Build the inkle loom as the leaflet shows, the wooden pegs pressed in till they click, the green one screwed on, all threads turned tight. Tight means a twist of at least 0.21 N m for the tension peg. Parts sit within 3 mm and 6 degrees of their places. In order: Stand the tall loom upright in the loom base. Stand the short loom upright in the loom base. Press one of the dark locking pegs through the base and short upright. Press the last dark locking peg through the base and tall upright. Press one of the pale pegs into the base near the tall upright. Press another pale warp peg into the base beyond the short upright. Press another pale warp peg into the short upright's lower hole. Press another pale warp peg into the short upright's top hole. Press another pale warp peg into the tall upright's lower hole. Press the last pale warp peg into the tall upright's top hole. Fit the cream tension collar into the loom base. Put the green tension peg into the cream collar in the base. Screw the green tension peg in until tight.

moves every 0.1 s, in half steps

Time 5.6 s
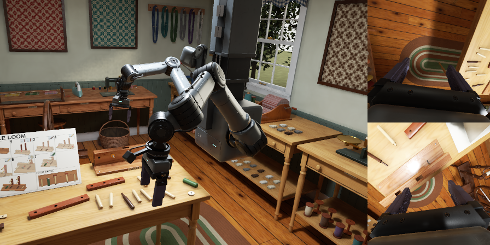C519 R415639648490599489401490495094e488562691 L484620433489599504457491590094e527543498

hold
R500496500 L500496500
R500484500e500482500 L500482500e500482500
R500466500e500466500 L500466500e500464500
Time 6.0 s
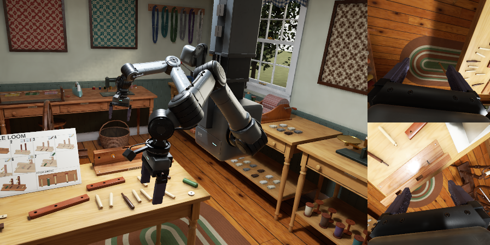C519 R415636648490599489401490495094e488560691 L484617433489599504457492590094e527542498

R498454499e500456500 L498454499e500456500
R500448500e502454497 L500448500e504456497
R500452500e501456498 L500452500e503458499
R500458500e500458500 L500460500e500460500
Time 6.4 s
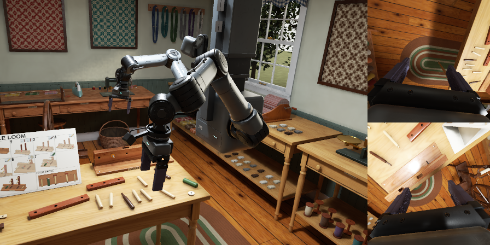C519 R415625648490599489401490496094e488550691 L484606433489599504457491590094e528532498

R500462500e500460500 L500462500e500460500
R500462500e500460500 L500460500e500460500
R500462500e500460500 L500462500e500460500
R500468500e498464503 L500468500e496462503
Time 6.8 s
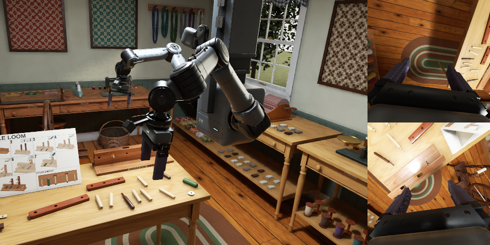C519 R415617648490599489401489495094e488541691 L484598433489599504457491590094e528523498

R500482500e495476504 L500482500e495474502
hold
hold
hold
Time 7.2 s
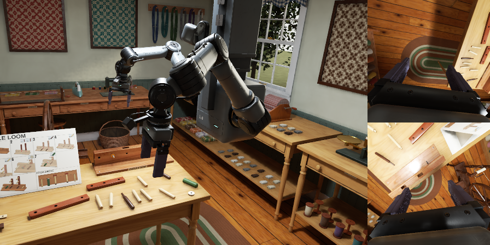C519 R415616648490599489401490495094e487538691 L484597433489599504457491590094e527520498

L500498500
hold
B500500498
B499501494
B497502488
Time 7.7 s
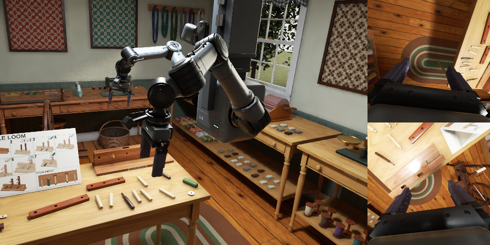C519 R416616649490599489401490496094e489538692 L483597433489599504457491590094e527520499

B496504481
B495505474
B493506469
B492507463
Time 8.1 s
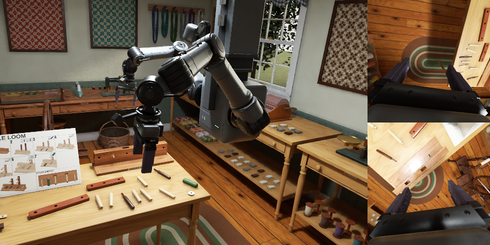C519 R424616658489599490401489504094e500538696 L475597438489599505464491593094e524520500

B491508457
B490509452
B489510448
B488511443
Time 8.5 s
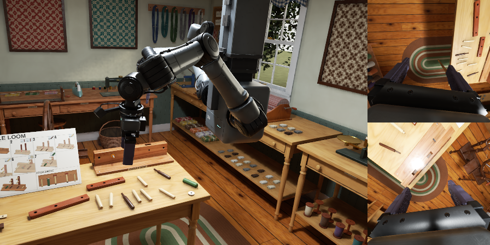C519 R443616675488599491402489518094e524538702 L462597450490599506478491597094e518520505

B487512438
B487513433
B486513430
B485514427
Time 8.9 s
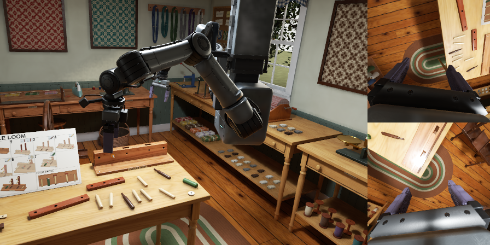C519 R473616694486599494408489537094e557539704 L445597470491599508498492600094e512520512

B484515424
B484515422
B484516420
B484516419
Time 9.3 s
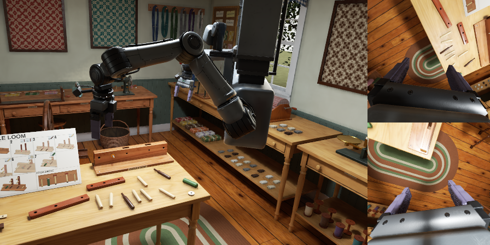C519 R512615708485599497420489558094e596539697 L432597497494599510522491597094e507520521

B484516418
B483516416
B483516416
B483516417
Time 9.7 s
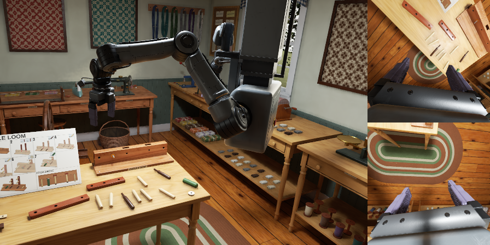C519 R557616712485599501437490577094e635539680 L425597529497599511546492588094e503520533

B484516418
B484516419
B484516421
B484515423
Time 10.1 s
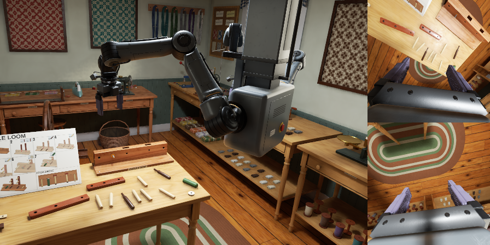C519 R599616705486599505458489590094e667539654 L426597560499599512567492574094e503520545

B485514426
B486514429
B486513433
B487512436
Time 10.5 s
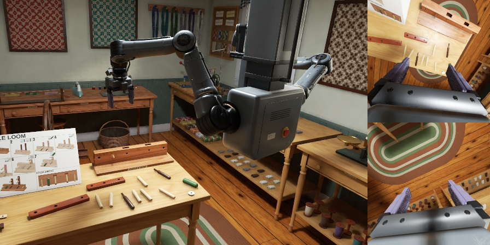C519 R634616690487599508479489597094e690539626 L434597586502599512581492558094e506520555

B488511441
B489511445
B489510450
B491508456
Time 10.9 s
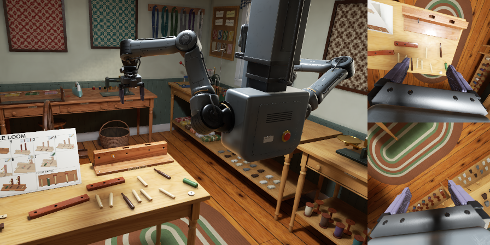C519 R659616673489599510496489599094e702539600 L444597606504599511590492543094e509520562

B492507462
B493506467
B494505473
B496504479
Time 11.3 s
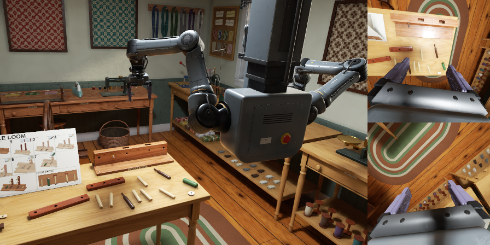C519 R672616661490599511507489599094e708539584 L451597616505599511594492533094e512520566

B497503485
B498502491
hold
hold
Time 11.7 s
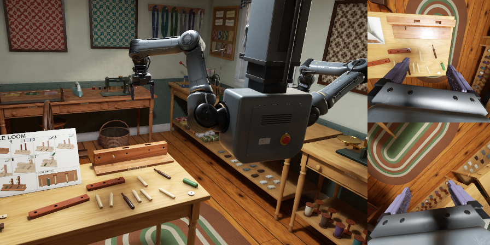C519 R676616657490599511510490599094e709538579 L454597619505599511595492530094e512520567

hold
L498502499
L488506498502500501500
L468512496503500504500
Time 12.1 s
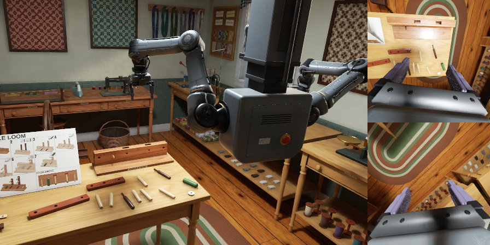C519 R676616657490599511510490599094e709538579 L452597619505599511595492530094e512520568

L449520489503500504500e477520517
L431530484503500506500e468528524
L412536476503502511500e463536525
L395540466503504515500e458544527
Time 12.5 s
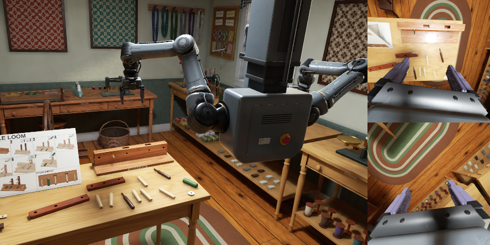C519 R676616657490599511510490599094e709538579 L437603616500599513595496529094e505526572

L381544454503504520500e452550528
L372544442499506522500e449558529
L364542428493512528500e447568530
L360536415489516533500e446576527
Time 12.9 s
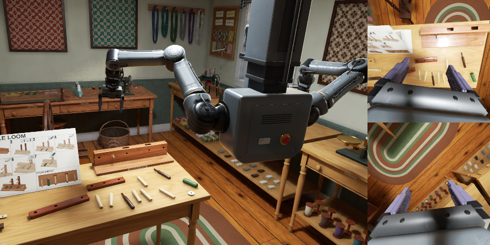C519 R676615657490599511510489599094e709538579 L409613603484598513596512524094e493538578

L362526407483520534500e449582522
L367516402478526536500e447588516
L374504402471530536500e450592511
L385494406463536537500e455592507
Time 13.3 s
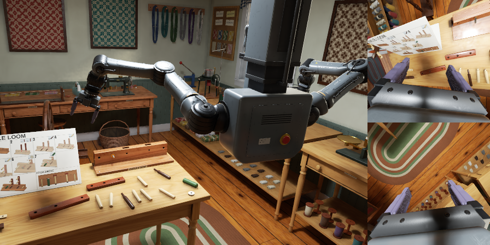C519 R676616657490599511510490599094e709538579 L380617582461592502592539501094e481557581

L398486415458540534500e458594502
L412480428454542529500e460592494
L426478445451544523500e464590487
L440482460449544517500e470588483
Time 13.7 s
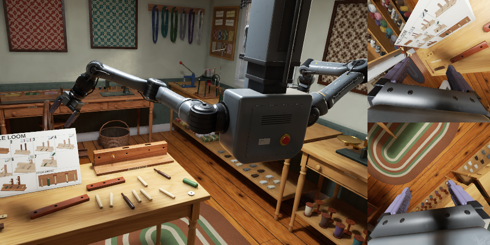C519 R676616657490599511510490599094e709539579 L360613566440579489575550457094e472577580

Re500502500 L453486474449544513500e474578481
L463492484449540508500e478572478
L470496492453536506500e479560477
L479506497458532502500e485554478
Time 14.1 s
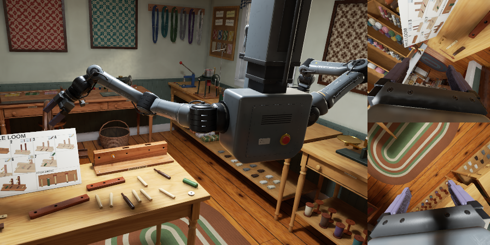C519 R676615657490599511510490599094e709539579 L351611562430569481553531421094e466592575

L484508500463528500500e488546480
L489510503470522499500e493538484
L493508501479516497500e493526484
L496506500488510498500
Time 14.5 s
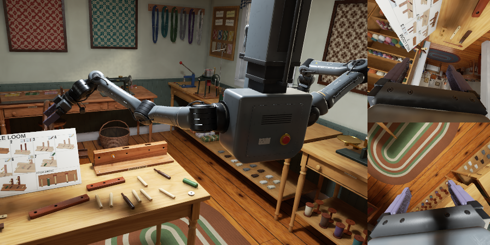C519 R676616657490599511510490599094e709539579 L349613562427565477538510408094e464601571

L497502501494506499500
L499502502497502501500
L500500500
hold
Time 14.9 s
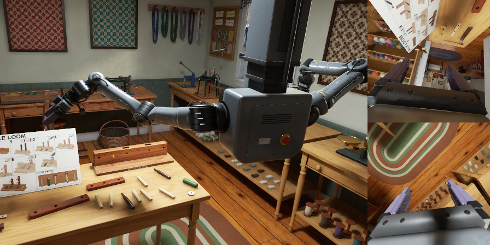C519 R676616657490599511510490599094e709539579 L348613562427564477535507407094e464602570

hold
hold
L495496493499500502500
L486492481497498505500
L475488467494498510500e487518479
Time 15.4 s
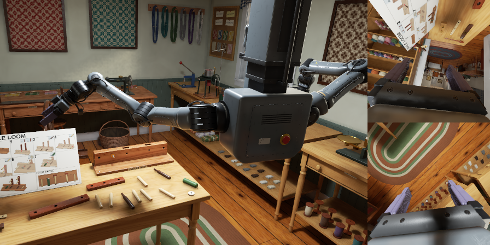C519 R676616657490599511510490599094e709539579 L346612559425562475536507407094e463602569

L468482459492498514500e482530467
L461474451489498519500e479534460
L456466448486500522500e476536452
L455458445483502522500e477538443
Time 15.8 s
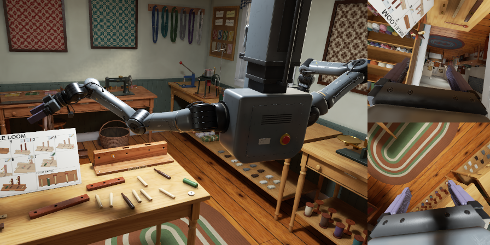C519 R676616657490599511510490599094e709539579 L337606548418548470536503407094e459609561

L454452447480506523500e472538432
L456448457476508523500e472536423
L460450466470512520500e474532416
L463454479466514515500e476524411
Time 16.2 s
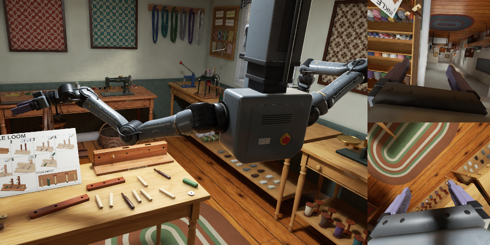C519 R676616657490599511510490599094e709539579 L328594539409528468530489405094e452616544

L470462492464516512500e477516407
L476474502459518507500e481510402
L482490511458516502500e483498403
L488508514455514495500e484486406
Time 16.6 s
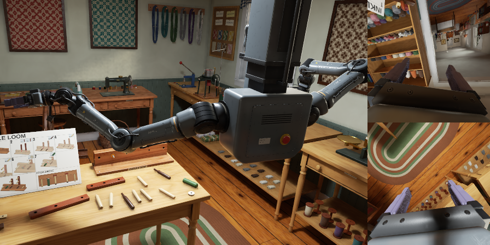C519 R676616657490599511510490599094e709539579 L323590541405515472520460410094e448617524

L491524511452512491500e486476410
L496538503451508489500e487468417
L499548493450502488500e490458428
L504550481450496488500e492452441
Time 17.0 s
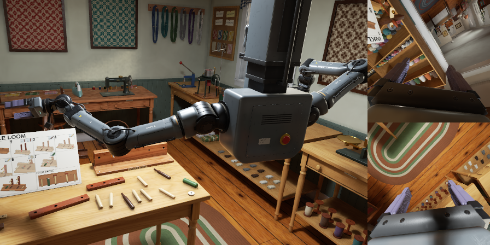C519 R676615657490599511510490599094e709539579 L322599540405512470512428432094e445610505

L506546469451492489500e493446450
L508544461453490490500e497448460
L509534455456490493500e497450469
L509526452459490495500e498452476
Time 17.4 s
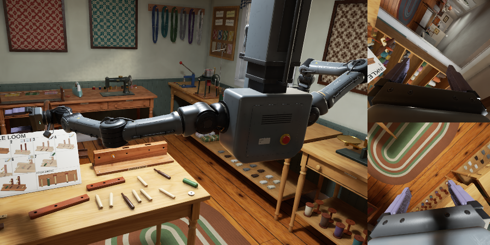C519 R676615657490599511510490599094e709539579 L324608531409505460512408462094e444598496

L509516452463488497500e499454486
L508508457466488499500e496460495
L509502464472490500500
L508498470478494502500
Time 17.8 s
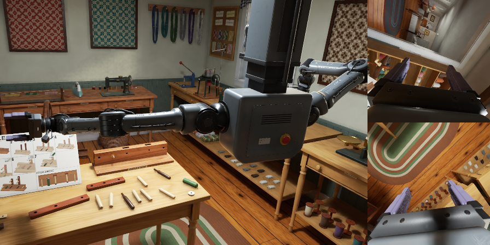C519 R676616657490599511510490599094e709539579 L326609522412494453514402487094e443589494

L505498480483496502500
L502498488490496501500
hold
hold
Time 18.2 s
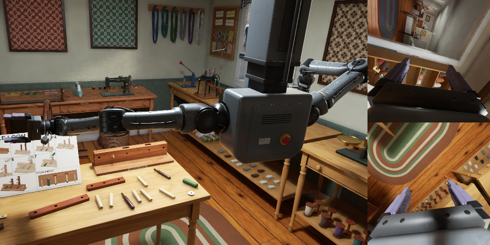C519 R676616657490599511510490599094e709539579 L327609520413490452515401493094e443587494

L500498500500500500500
hold
hold
L499504502499500497500
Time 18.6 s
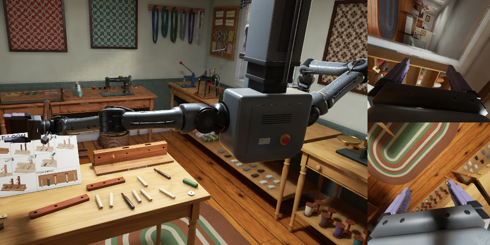C519 R676616657490599511510490599094e709539579 L327609520413490452515401494094e443586494

L496512503495502493500
L493524505491506488500
L490536506486508483500
L489548508481510476500
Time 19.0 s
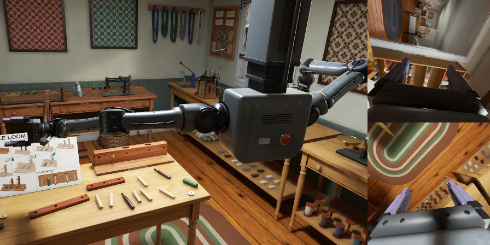C519 R676616657490599511510490599094e709539579 L325615521410496456504400502094e443587494

L490562510478512469500
L492572514477516464500
L496586516477518459500
L502596517474520456500e498512503
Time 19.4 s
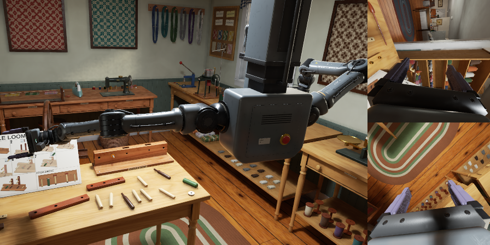C519 R676616657490599511510490599094e709539579 L324632524407515467478405521094e443590494

L513606519475522451500e498508508
L523616520474524444500e497508510
L536616518474524444500e497510510
L548612516477526443500e499510511
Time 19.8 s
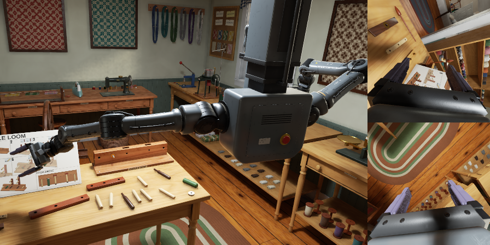C519 R676616657490599511510490599094e709539579 L330657528414546477449427545094e443592496

L558606514479526443500e498508512
L567598515481524444500e498508512
L573586513484522447500e496504516
L577574509485522448500e497504517
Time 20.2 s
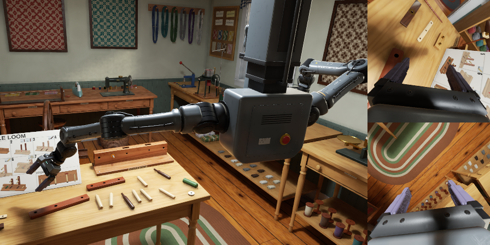C519 R676616657490599511510490599094e709539579 L345678531436575483435459564094e442594499

L578560507489520450500e496506519
L579550503490518453500e497504517
L572536502491514458500e497500517
L564524501495512465500e497498514
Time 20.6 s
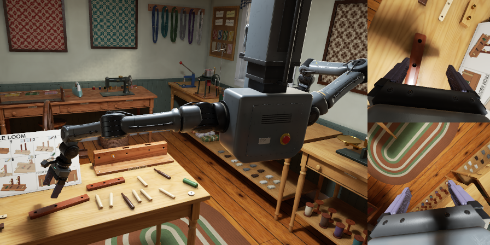C519 R676616657490599511510490599094e709538579 L362688531462591484435486575094e442594502

L554514503496510470500e498498512
L546510500496508475500
L534506501497504480500
L523502499498502487500
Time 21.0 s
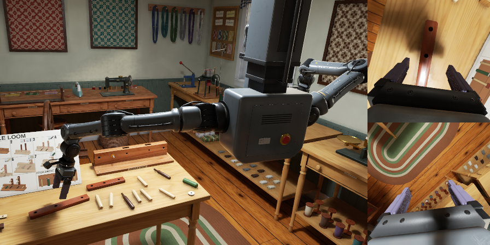C519 R676616657490599511510490599094e709539579 L371690531477596483438499579094e442594504

L512500500
hold
hold
L500500500
hold
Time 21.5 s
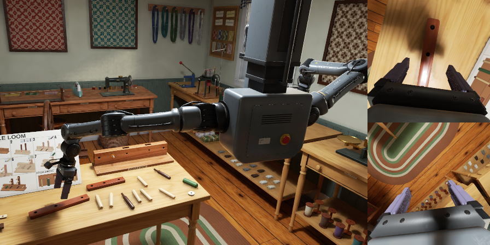C519 R676616657490599511510490599094e709539579 L372690532478596483438500579094e442594504

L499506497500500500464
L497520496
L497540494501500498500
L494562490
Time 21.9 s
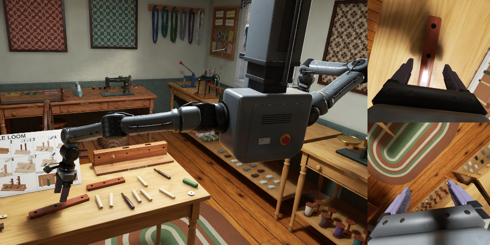C519 R676616657490599511510490599094e709539579 L371696530479596483438500579069e442596506

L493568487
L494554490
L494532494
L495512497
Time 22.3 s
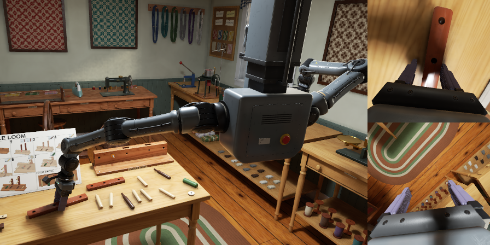C519 R676616657490599511510490599094e709539579 L370706529479596483438500579058e443603512

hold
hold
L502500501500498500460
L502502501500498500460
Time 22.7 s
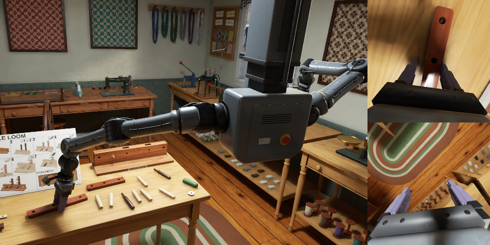C519 R676616657490599511510490599094e709539579 L370706529479596483438500578058e443603512

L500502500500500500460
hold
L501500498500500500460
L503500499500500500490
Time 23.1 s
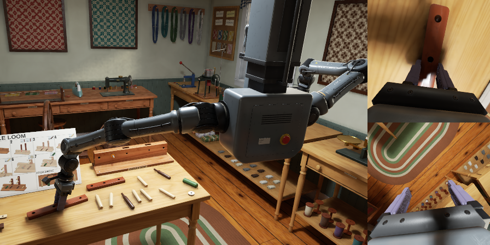C519 R676616657490599511510490599094e709539579 L370706529479596483438500578040e443603512

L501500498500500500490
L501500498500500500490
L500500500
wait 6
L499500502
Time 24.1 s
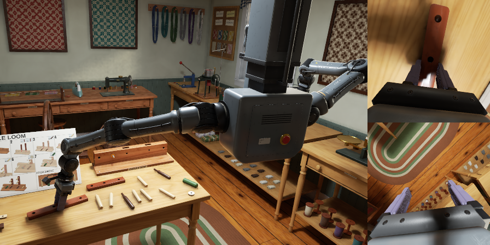C519 R676616657490599511510490599094e709539579 L370706528479596483438500578040e443603512

hold
hold
hold
L500480500
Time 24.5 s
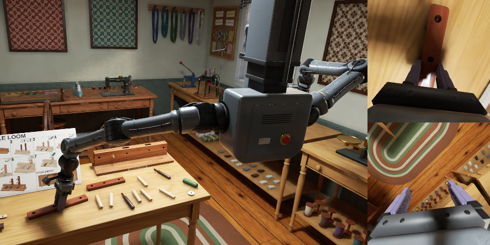C519 R676616657490599511510490599094e709539579 L370706529479596483438500578040e443603512

L503458504500502500500
L509434517501506503500
L524422534502512508500
L540436552503520515500
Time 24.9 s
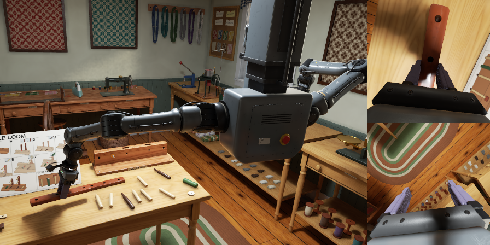C519 R676616657490599511510490599094e709539579 L374691534473595486444496582040e442594502

L551460568504528518500
L559476579504530521500
L559480579506530522500
L559482579506530522500
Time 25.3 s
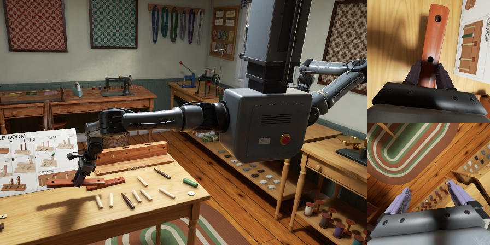C519 R676616657490599511510490599094e709539579 L386686551455589497465485593040e443588493

L557480578504530521500
L559480579504530521500
L559480579506530522500
L559480579507530520500
